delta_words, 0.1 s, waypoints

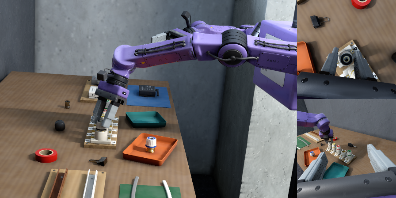R 82 347 1847, -72 16 -67, -69 -13 71, 94. L -110 531 1457, -30 90 -33, -74 0 67, 38. Camera 1412, 2 29 96, 100 -7 0

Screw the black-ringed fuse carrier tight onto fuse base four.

R right 0 L right 1 down 1 away 2 cw 11 close 38
